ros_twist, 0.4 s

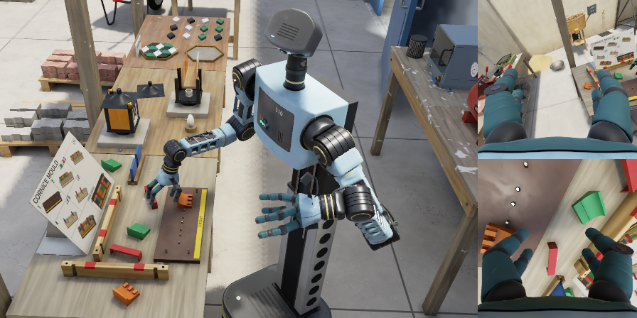R 412 -279 115, 28 -3 -96, 96 0 29, 82, tips 19 -49 131, 19 49 131, -19 49 131, -19 -49 131. L 387 368 579, 82 -52 -24, -57 -75 -33, 112, tips 19 66 131, 19 -66 131, -19 -66 131, -19 66 131. Base. Camera 856 1014 1368, -41 -67 -62, -87 50 3

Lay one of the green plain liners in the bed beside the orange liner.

right_twist: {linear: {x: 0.128, y: 0.032, z: -0.031}, angular: {x: -0.02, y: 0.01, z: 0.68}}
right_gripper: {position: 0.083}
right_thumb: {thumb_x: 0.000, thumb_y: 0.000, thumb_z: 0.000}
right_index: {index_x: 0.000, index_y: 0.000, index_z: 0.000}
right_middle: {middle_x: 0.000, middle_y: 0.000, middle_z: 0.000}
right_ring: {ring_x: 0.000, ring_y: 0.000, ring_z: 0.000}
left_twist: {linear: {x: 0.002, y: 0.000, z: 0.000}, angular: {x: 0.00, y: 0.00, z: 0.00}}
left_gripper: {position: 0.112}
left_thumb: {thumb_x: 0.000, thumb_y: 0.000, thumb_z: 0.000}
left_index: {index_x: 0.000, index_y: 0.000, index_z: 0.000}
left_middle: {middle_x: 0.000, middle_y: 0.000, middle_z: 0.000}
left_ring: {ring_x: 0.000, ring_y: 0.000, ring_z: 0.000}
cmd_vel: {linear: {x: 0.000, y: 0.000}, angular: {z: 0.000}}
